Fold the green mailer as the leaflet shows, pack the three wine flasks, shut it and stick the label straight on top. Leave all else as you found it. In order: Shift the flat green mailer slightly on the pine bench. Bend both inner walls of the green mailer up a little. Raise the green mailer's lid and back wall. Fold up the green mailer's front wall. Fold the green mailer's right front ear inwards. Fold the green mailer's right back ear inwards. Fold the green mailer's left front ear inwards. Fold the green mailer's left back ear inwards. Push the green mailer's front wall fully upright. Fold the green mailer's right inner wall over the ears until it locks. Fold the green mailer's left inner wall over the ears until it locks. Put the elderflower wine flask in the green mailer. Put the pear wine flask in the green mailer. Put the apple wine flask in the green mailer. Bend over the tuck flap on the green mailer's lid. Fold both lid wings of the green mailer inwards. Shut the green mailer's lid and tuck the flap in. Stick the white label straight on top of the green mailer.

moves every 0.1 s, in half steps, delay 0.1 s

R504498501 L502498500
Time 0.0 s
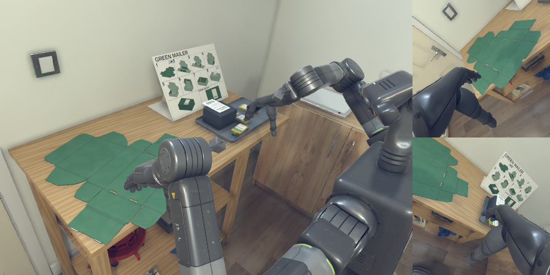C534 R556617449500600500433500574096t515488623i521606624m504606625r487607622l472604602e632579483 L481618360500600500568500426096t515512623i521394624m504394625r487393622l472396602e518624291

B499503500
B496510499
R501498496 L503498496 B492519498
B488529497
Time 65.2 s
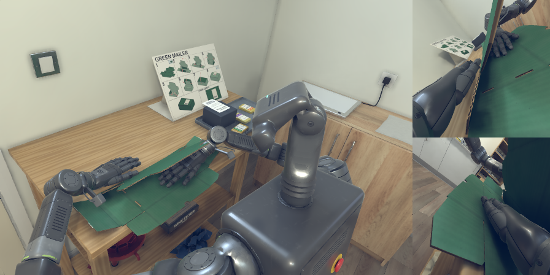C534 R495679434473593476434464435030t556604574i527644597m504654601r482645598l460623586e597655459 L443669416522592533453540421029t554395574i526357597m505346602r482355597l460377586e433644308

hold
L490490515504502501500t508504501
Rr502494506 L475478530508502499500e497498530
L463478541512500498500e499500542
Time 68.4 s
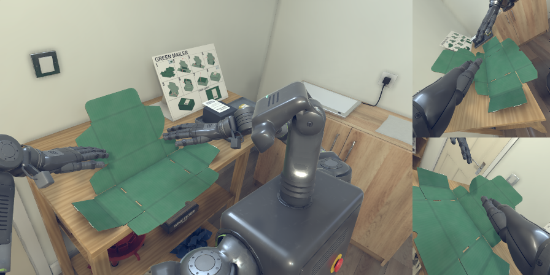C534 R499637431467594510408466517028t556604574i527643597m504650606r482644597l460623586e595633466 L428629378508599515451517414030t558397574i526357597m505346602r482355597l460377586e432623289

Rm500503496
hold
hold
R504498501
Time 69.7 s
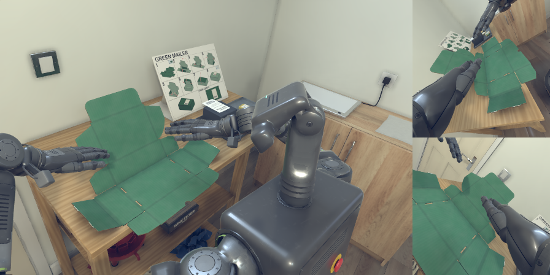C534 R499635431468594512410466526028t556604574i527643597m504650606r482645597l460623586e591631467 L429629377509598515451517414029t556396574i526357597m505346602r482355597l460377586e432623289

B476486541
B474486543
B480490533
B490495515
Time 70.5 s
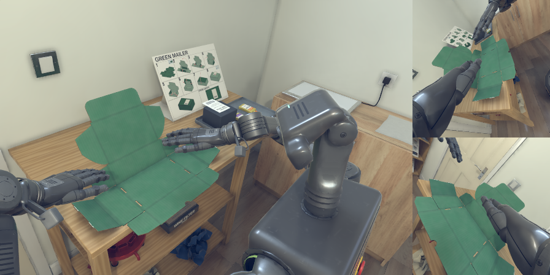C534 R499635418467594508407466514028t556604574i527643597m504650606r482645597l460623586e586631465 L436629356507598516463517409029t556396574i526357597m505346602r482355597l460377586e452624268

hold
hold
hold
hold
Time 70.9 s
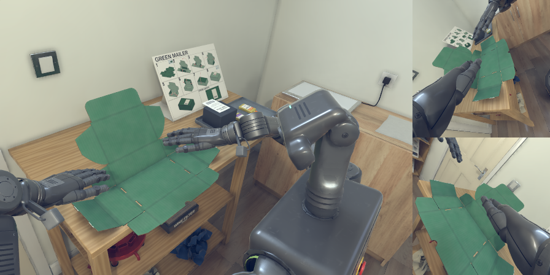C534 R500634418466594508407465514028t556604574i527643597m504650606r482645597l460623586e586631465 L437629356507598516463517409029t556396574i526357597m505346602r482355597l460377586e452623268

Lt504502501i500501501
L504496499t524521509i499504504m500503502r500501501
R504496499 Lt529554525i497508507m499507504r502504503l502500499
Lt508585538i495511508m499518506r503506504l505499499
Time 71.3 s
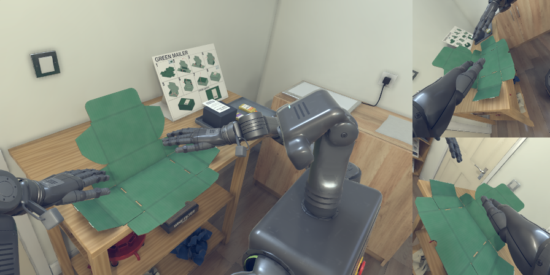C534 R500634418466594508407466514028t556604574i527643597m504650606r482645597l460623586e586631465 L437629356507598516463517409038t570407579i526359599m505349604r482356598l460377586e452623268

Lt465601531i496509506m499518503r504511505l507498498
Lt435588509m500510501r503507502l507499500
Lt444554494m500505499l504499499
Lt469526489r501503501
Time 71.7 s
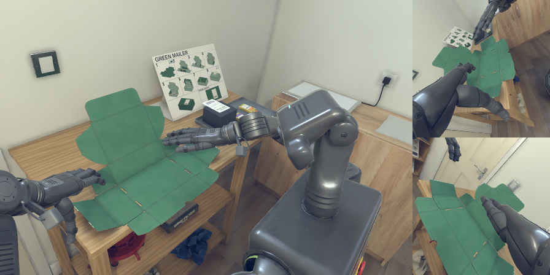C534 R500634418466594508407465514028t556604574i527643597m504650606r482645597l460623586e586631465 L437629356507598516463517409096t534521616i521370606m504367608r487367603l468376584e452623268

Lt494510493m500502500
Rt501499500 Lt498504495
Rt514488507i497494507m500493506r500497504 Lt497501497
Rt523461524i493481517m499446520r502468521l501489510 Lt497500499
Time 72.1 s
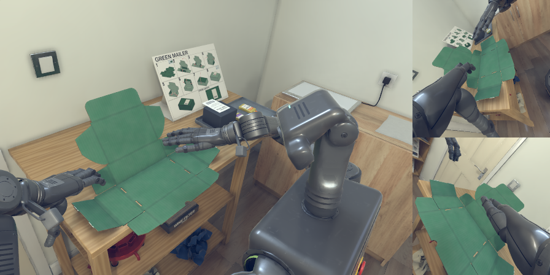C534 R500634418466594508407465514028t556603574i527643597m504650607r482644597l460623586e586631465 L437629356507598516463517409096t517537606i521370607m504369608r487369605l469375583e452623268

Rt509432541i490470522m500406498r505419514l507451518
Rt470413543i492471518m502412462r507404474l516423495
Rt440420526i495480510m503452448r505436450l516434465
Rt449451508r503477460l518471458
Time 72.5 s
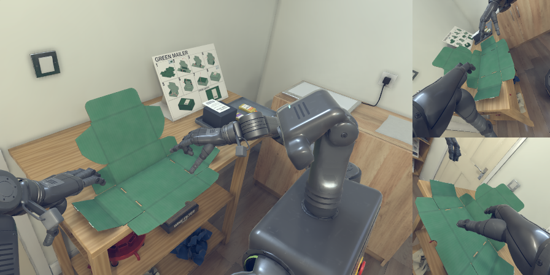C534 R500634418466594508407466514042t557524622i516612621m505549595r489548596l465551594e586631465 L437629356507598516463517409096t515536606i521370607m504369608r487369605l469375583e452623268

Rt472476497l506496477
Rt490492497m500499497r500499494
R502500500t496503500i500493502m500500499r500500495l501500498 L504498503t500498502i500502502m500502502r500502502l501501502
R505514495500512502500t498511501i500488502 L513500534496504499500t500493507i500508507m500508507r500507506l502505507
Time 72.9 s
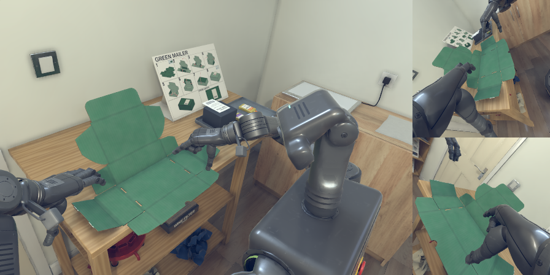C534 R500634418466594508407465514071t516489623i515605624m506543575r490540568l479539561e586631465 L437629356507598516463517409096t515536606i521370607m504369608r487369605l469375583e452623268

R510532489499526504500t499514501i500484498 L524504575492510499500t500488510i500512510m500512510r500512510l502509510
R512540486499534504500t500514494i500488494 L531506598492514501500t500489508i500513509m500513509r500512509l502510510
R512542486501536504500t500513487i500490488 L534506603492514501500t500492505i500513509m500513508r500513509l501510509
R511540484501534504500t501511484i501490485 L535506599490514500500t500495503i500512508m500513508r500513508l501511509
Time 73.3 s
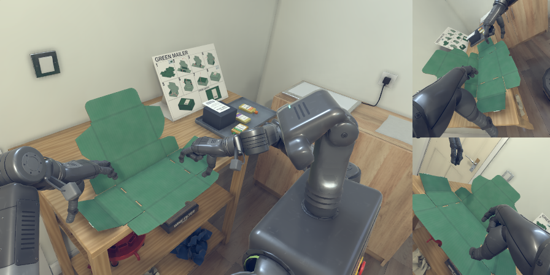C534 R502641416466593514413463532043t515507621i515586621m506543575r490540566l479539560e581634464 L442630372508599510456513411096t515525616i521383617m504383619r488382615l472385594e447624282

R511540482501534504500t500504491i500496492 L535506597490514500500t500497502i500512506m500511505r500512505l500510507e489486604
R511542484501532504500t500503495i500498496 L532504590492512501500t500497502i500514504m500512503r500513502l500509506
R510544485499528504500t500505498i500498501m500500499l500500499e458498483 L527504581494512501500t500495503i500511502m500512501r500511501l500509505
R508550487500524502500t500502498i500498498e464446498 L528508577494512499500t500491504i500508501m500511500r500506500
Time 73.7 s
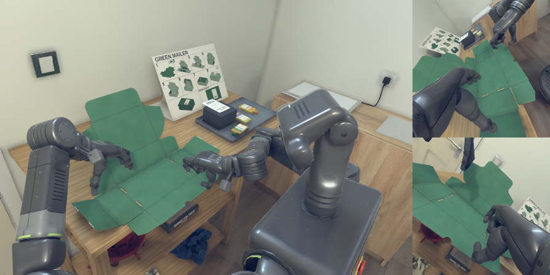C534 R503651412468592523424460552032t516515609i515579610m506543575r490540566l479539560e569640458 L449632392509600502447506415096t515519619i521400625m504398625r488399621l472397603e445622304

R505554493502518502500t500505499i501495498m500500499r500501499l500500499e474448500 L530514580494510499500t500489504i500506500m500505500r500505500l501506503
R505560497500512500500t500498500i500502499e486486496 L530520578496508501500t500488503m500504500r500505500l500501501
R505564497t500499499i500501499m500500501r500500501l500500501e498516498 L528536563496506501500t500491502m500502500l500502501
R504554499500500500500r500500501e506524499 L525546547498504500500t500492501l500502501
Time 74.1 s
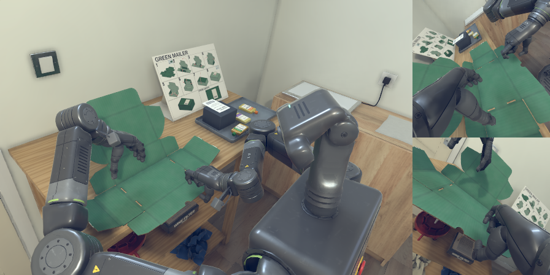C534 R504664411470591527431459560028t516517607i516577608m506544574r490540565l479539559e563633457 L455636408510599496441503419084t515506624i521407625m504407625r488406622l472404607e447620323

R502528498i500500499 L521552532500502500500
L520552524t500496500
Rt500499500 L519554519t500497500i500503500m500501500
L518552517t500501500i500501500m499500500
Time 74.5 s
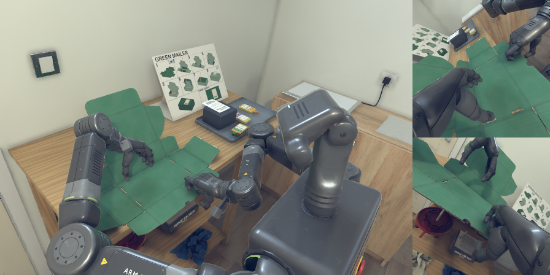C534 R505669411469591527431459560029t516517607i516578607m506543575r490540566l478539560e564636457 L459648416510599495440502420077t515500625i521408625m504408625r488407622l472406607e450625329

L514548514t500500499i500499500m500499500
L511542510m500499500
L506534503t500499500i500499500
L502528500e501510496
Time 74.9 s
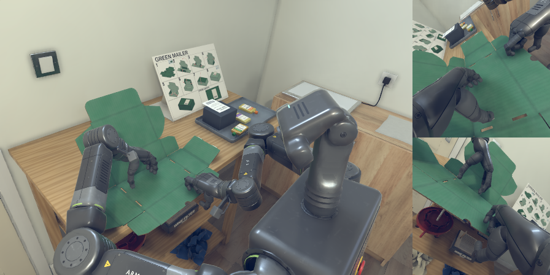C534 R504669411469591527431459560030t516516607i516578607m506543575r490540566l478539560e564636457 L461659419510599495440502420076t515499624i521407625m504407625r488407622l472406607e451631330

L500526500
L502522498
L503516496
hold
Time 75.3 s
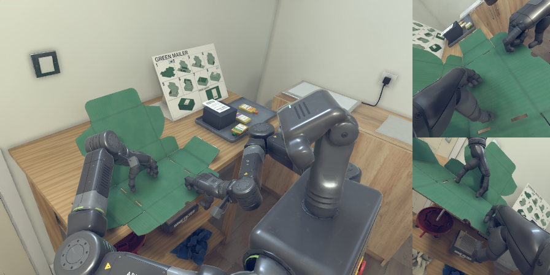C534 R505669411469591527431459560030t516516607i516578607m506543575r490540566l478539560e564636457 L462662419509600496440502420077t515500624i521407625m503408625r488407622l472406607e451633330

L500516498
Lt501498500
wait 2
R498498500
Lt500497500m500499501
R498498498
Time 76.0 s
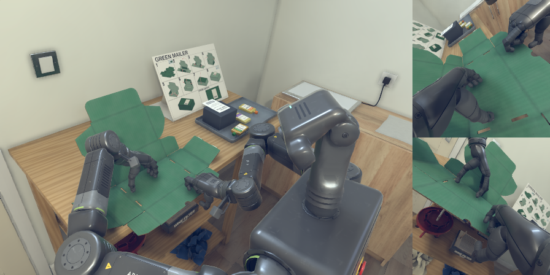C534 R504669411469591527431459560030t516516607i516578607m506543575r490540566l478539560e564636457 L461662419509600496440502420077t515500624i521407625m504408625r488407622l472406607e451633330

Ri500500501 Lt500496501m500499502
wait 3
L503518496
L503520496t499496501m500498501
hold
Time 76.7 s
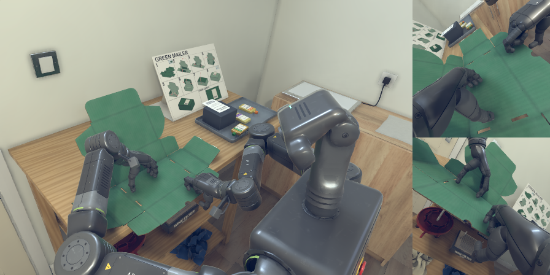C534 R504669411469591527431459560030t516516607i516578608m506543575r490540566l478539560e564636457 L461662419509600497440503420077t515500624i521407625m504408626r488407622l472406607e451633330

Ri500500499 Lt500495500
Lt500498500
Lt500495500i500503500m500501500
Lt500489501i500506501m500503500
Lt500491501i500504501m500502500
R492498509 Lt500494501i500501500
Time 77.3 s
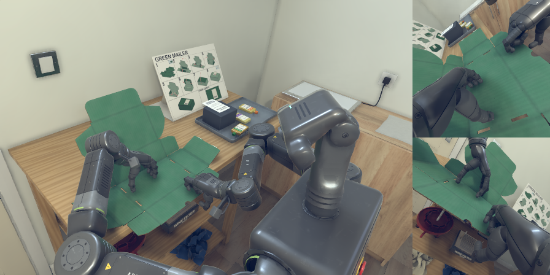C534 R504669411469591527431459560030t516516607i516578607m506543575r490540566l478539560e564636457 L461662419509600496440502420075t515500624i521412626m504408625r488407622l472406607e451633330

R483498519 Lt500495500i500498499m500501500
R476498524 Lt500496500
R474498524 Lt500497500i500498500
R481490517
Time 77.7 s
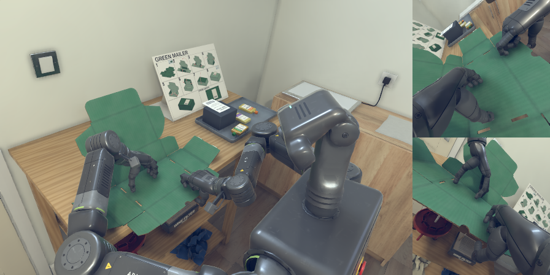C534 R500669415469591527431459560030t516516607i516578607m506543575r490540566l478539560e566635458 L462662419509600496440502420076t515500624i521410625m504408624r488407622l472406607e451633330

R493480505e501482504 Li500499500m500500501
R500472500 L501520496
R500470498 Li500499500
R498466502 Lt500497501
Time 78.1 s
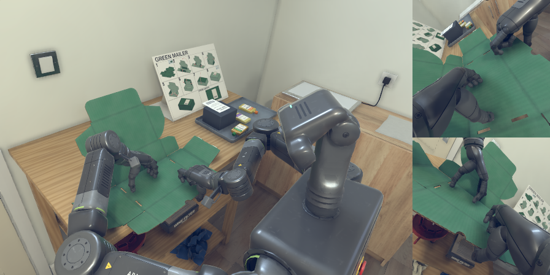C534 R498665417469591527431459560030t516516607i516578607m506543575r490540566l478539560e567632459 L462662419509600496440502420076t515500624i521409625m504408624r488407622l472406607e451633330

R495462505
R488456510t500501499
R481454515 Lt500497500
R474456520t500502499e503468507 Lt500496500i500501500
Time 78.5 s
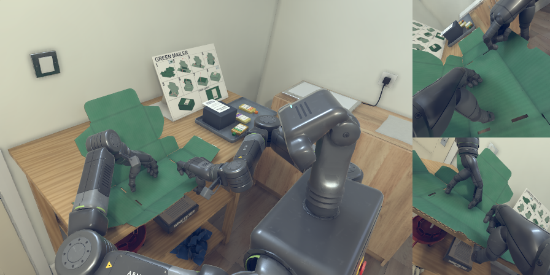C534 R497658418469591527431459560031t516514608i516578607m506543575r490540566l478539560e567629459 L462662419508600496440502420077t515501624i521408625m504409625r488407622l472406607e451633330

R470462525t500503498e505470505 Lt500495500m500500501
R462468532e507478505
R460476534t500503498e508486503 Lt500496501
R460488534e506494503 Lt500497501m501500501
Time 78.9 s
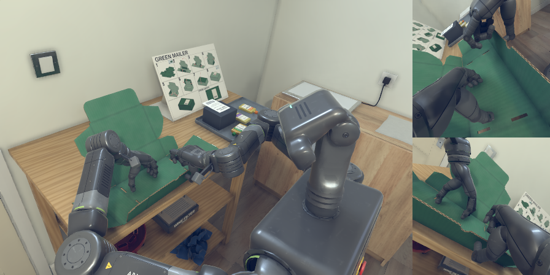C534 R490651425469591527431459560030t516516607i516578607m506543575r490540566l478539560e568623461 L461662419509600496440502420076t515500624i521409625m503408624r488407622l472406607e451633330

R460498534e502498500 Li500499500
R465510531
R467516527 Lt500498500
R474520522
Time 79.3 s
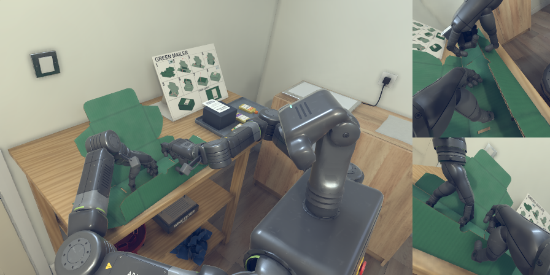C534 R482651431469591527431459560029t516517607i516578607m506543575r490540566l478539560e568623461 L461662419509600496440502420076t515499624i521408625m503408625r488407622l472406607e451633330

R481522517
R488514512
R495508507
L501520496
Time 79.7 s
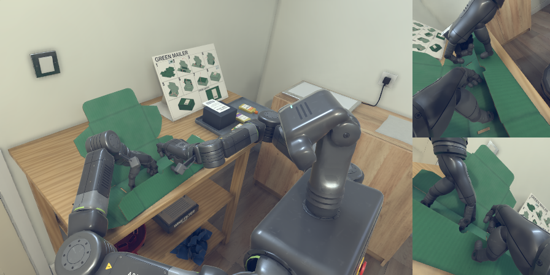C534 R479654434469591527431459560029t516517606i516578607m506543575r490540566l478539560e568624461 L462662419509600496440502420076t514499624i521408625m503408625r488407622l472406607e451633330

Rt500500499
Rt500499500 L501522496
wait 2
R509498493
R524484480t500499500
R538482468e500486500
R545486461e498486500
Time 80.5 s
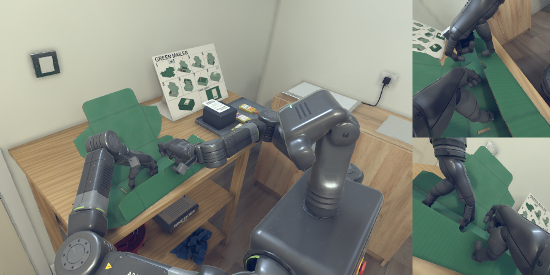C534 R481652432469591527431459560029t516517607i516578607m506543575r490540566l478539560e568624461 L461662419509600496440502420076t515500624i521408625m504408625r488407622l472406607e451633330

R547498459t500499500
R545508461
R542516464
R540522468
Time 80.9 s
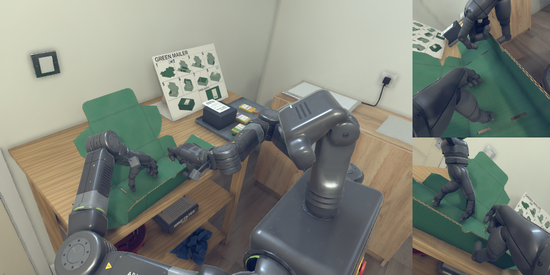C534 R490651424469591527432459560030t516516607i516578607m506543575r490540566l478539560e568623461 L461662419509600496440502420076t515500624i521408625m504408625r488407622l472406607e451633330

R543496474e498496500
R547456483e507462507
R549436508500492500500e551436522
R546442540500484500500e606444535
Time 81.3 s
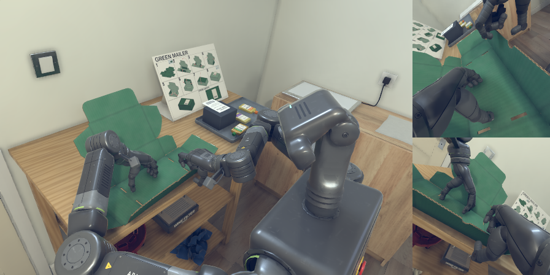C534 R499649419469591527432459560030t516516607i516578607m506544575r490540566l478539560e568621461 L461662419509600496440502420076t515500624i521408625m504408625r488407622l472406607e451633330

R545450562500480500500
R541456570500478500500e654502525
R528468551502484502500
R511486520
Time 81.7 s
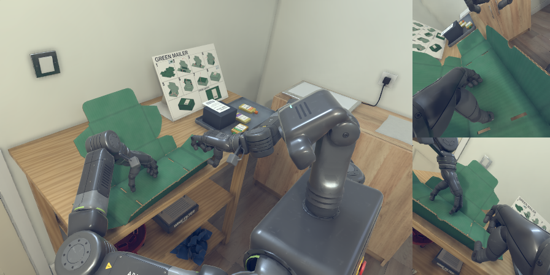C534 R509638430465591522424458550030t516516607i516578607m506544575r490540566l478539560e595615467 L461662419509600496440502420076t515500624i521408625m504408625r488407622l472406607e451633330

R500496502500498500500
hold
hold
hold
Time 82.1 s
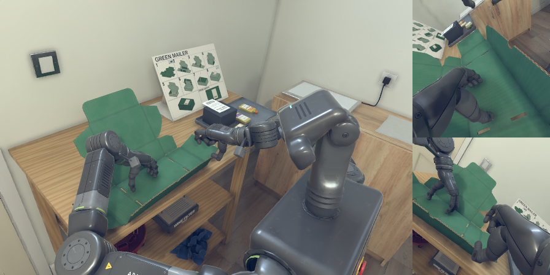C534 R510636433464591522423458547030t516516607i516578607m506544575r490540566l478539560e602615467 L462662419509600496440502420076t515500624i521408625m504408625r488407622l472406607e451633330

hold
hold
R498500498
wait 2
Ri500500501
Rt500498502i500504502m500500501
Rt501488510i500517506m500504513r500499506l500500502
Rt502472512i502532505m498532537r498514534l500502520
Rt500460503i504540499m498565537r496553548l496528543
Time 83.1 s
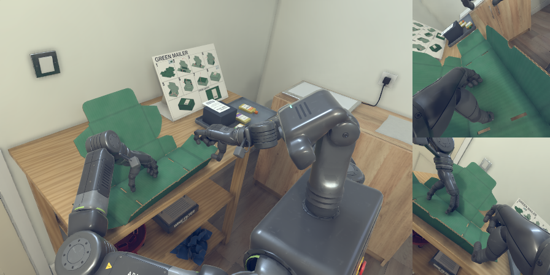C534 R510636433464591522423458547037t516512611i516584610m506544578r490540568l478539560e601615467 L462662419509600496440502420076t515500624i521408625m504408625r488407622l472406607e451633330

Rt498461490i505533493m499577517r496580532l491569533
Ri504519494m500552498r500574503l490582500
Ri502508497m500523494l495555481
Rt500497496m500510495r501516492l499522483
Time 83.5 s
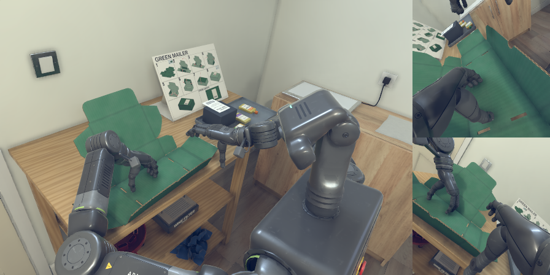C534 R510636433464591522423458547096t515466610i521627608m504621613r486614613l470603601e601615467 L462662419509600496440502420076t515500624i521408625m504408625r488407622l472406607e451633330

R498500500t500501501i500499501m500503500r500502500l502502498
R488506524500494500500t500507507i500493506m500495506r500493506l503494507
R476516559500488498500t500512510i500488510m500489510r500489509l502491509
R478540563500490498500t500513509i500487510m500488509r500489508l501492508
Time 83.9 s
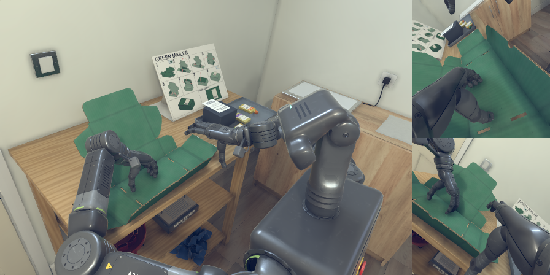C534 R509637435463591521422458546096t515466609i521628609m504627611r488627608l471621588e603616467 L461662419509600496440502420076t515500624i521408625m504408625r488407622l472406607e451633330

R488566539500494500500t500507505i500498501m500499500r500496503l500497502
R481560527500494502500t500496497i500501499m500500499l500499501
R464532535502494502500t500496497i500497502m500497502r500498501
R449510538502492500500t500498498r500498502e484500501
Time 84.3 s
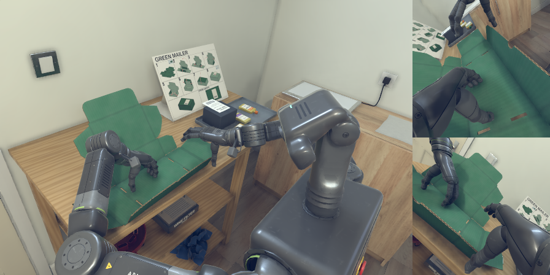C534 R505648445463591519419458541096t515476617i521620615m504620617r488618615l472612596e611623467 L462662419509600496440502420076t515500624i521408625m504408625r488407622l472406607e451633330

R442498533500488500500t500502501i500498501m500499500r500497502l500499500
R438494520500484500500t500504502i500499500m500501499r500497502l500498501
R435496500500480500500t500505503i500496502m500498501r500497502l500497502
R437498478500480502500t501506503i500496502r500495503l500496503
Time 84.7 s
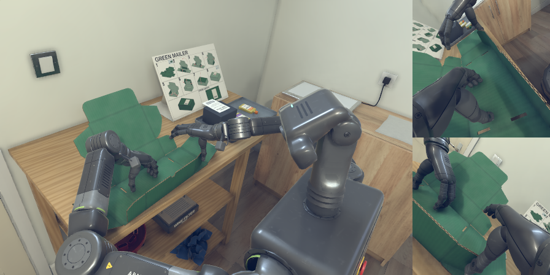C534 R493649452462591515415459533096t514475616i521616618m504617619r488615617l472611597e605623467 L462662419509600496440502420076t515500624i521408625m504408625r488407622l472406607e451633330

R443502462500484502500i500496502m500497502
R453508450500490502500t502499499i500502499m500501500r500498501l500499501
R465512442t503500500r500505497l500505497e446508495
R477514440
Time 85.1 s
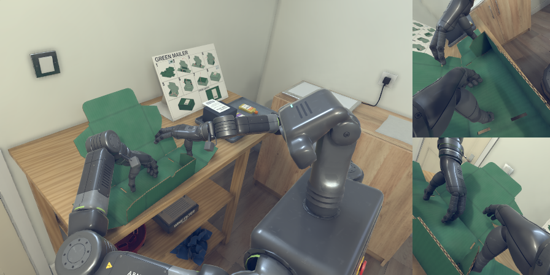C534 R481650445460591510412458522096t514479618i521612620m504614621r488610620l472608600e594624467 L462662419509600496440502420077t515500624i521408625m504408625r488407622l472406607e451633330

R489512442
R490490472500496498500t501501501 L501520494
R484460514501490496500t504500500
R494432539500484490500t503499500
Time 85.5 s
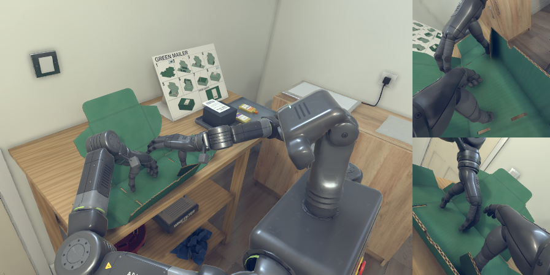C534 R477651435460591510411459521096t515480618i521614619m504615620r488615617l472612597e586625466 L461662419509600496440502420076t515500624i521408625m504408625r488407622l472406607e451633330

R511418544497480483500
R533438556499476482500t499499500
R553476571501474484500t498500500
R564502583501474484500
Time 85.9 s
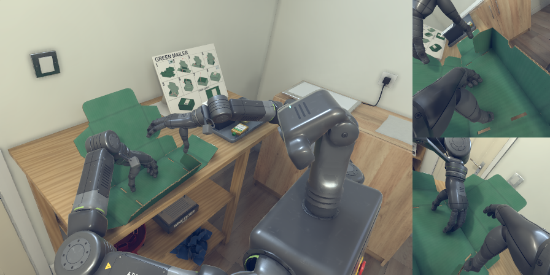C534 R479638445469595504405469508096t517479618i521614619m504615620r488616616l472612597e591614467 L461662419509600496440502420076t515499624i521408625m504408625r488407622l472406607e451633330

R565510586501474484500e550502502
R564510583501472482500
R562508583503472482500
R559512585503472482500
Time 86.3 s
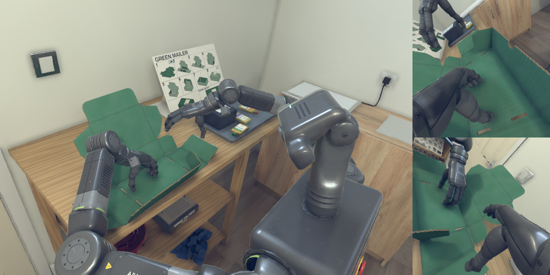C534 R494639463480598499403480489096t515479618i521614619m504615620r488616616l472612597e602614467 L462662419509600496440502420076t515500624i521408625m504408625r488407622l472406607e451633330

R553516586503472482500
R525528583503474484500
R489542581504478486500
R464550573504482488500e402500492
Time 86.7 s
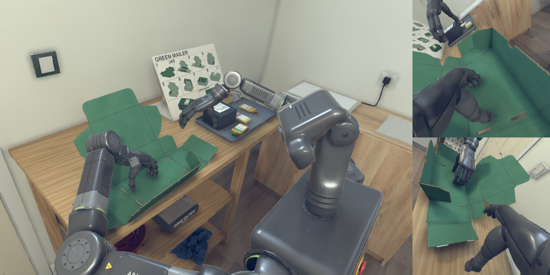C534 R505643482492600498405492469096t515479618i521614619m504615620r488616616l472612597e600616467 L462662419509600496440502420076t515500624i521408625m504408625r488407622l472406607e451633330

R454548559503484492500e395498483
R449544540505488495500
R444540505505492495500
R444532473505494497500
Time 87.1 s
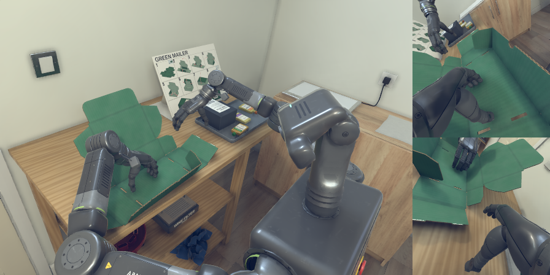C534 R497654496499600498410498457096t515479618i521614619m504615620r488616616l472612597e578617464 L462662419509600496440502420076t515500624i521408625m504408625r488407622l472406607e451633330

R449522451
R467512440502500498500
R505496442
R539486450503500496500e569494521
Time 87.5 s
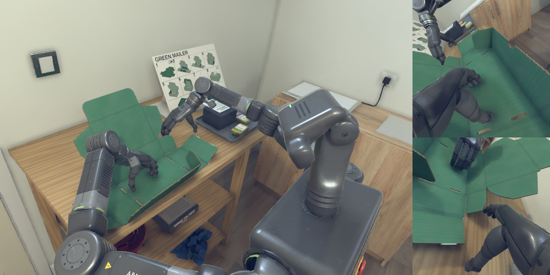C534 R487659487501600500411501455096t515479618i521614619m504615620r488616616l472612597e572620462 L461662419509600496440502420076t515500624i521408625m504408625r488407622l472406607e451633330

R552482452503500496500
R551484447503500494500
R543482444503502494500
R530482438503506492500
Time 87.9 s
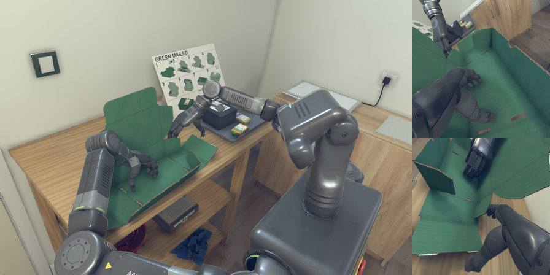C534 R496656477504600502411504455096t515479618i520614619m504615620r488616616l472612597e587618466 L462662419509600496440502420077t515500624i521408625m504408625r488407622l472406607e451633330

R513484433504512488500
R497486431505518485500i502500501e494472497
R483486432505526485500
R475488439504532486500i502501500
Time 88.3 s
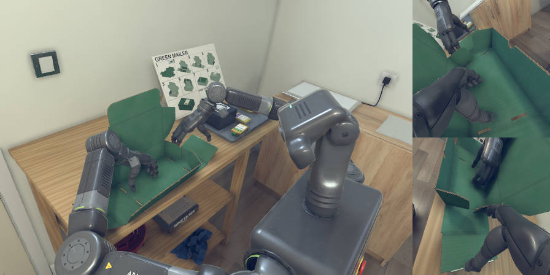C534 R500653463512599505407513464096t515479618i520614619m504615620r488616616l472612597e591614467 L462662419509600496440502420076t515500624i521408625m504408625r488407622l472406607e451633329

R472492447502534486500
R469494452502534486500i500500499 L501522494
R463494455502534486500i499500500
R458494461502534488500i499500500m501501499
